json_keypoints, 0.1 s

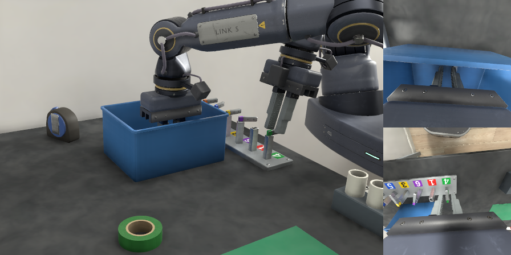R 400 10 928, 25 4 -97, -16 99 0, 19. L 593 -63 872, 0 0 -100, 99 16 0, 19. Camera 884 676 1222, -39 -85 -35, -92 40 4
{"right": {"points": [370.0, 4.5, 1044.4, 403.1, -9.7, 928.3, 396.9, 28.8, 928.4]}, "left": {"points": [592.9, -63.2, 991.8, 612.6, -60.1, 871.9, 574.2, -66.1, 871.8]}}

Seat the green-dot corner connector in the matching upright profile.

{"right": {"points": [369.9, 4.4, 1059.8, 403.1, -9.7, 943.7, 396.9, 28.8, 943.8]}, "left": {"points": [595.8, -64.4, 995.2, 615.4, -61.4, 875.3, 577.0, -67.5, 875.1]}}
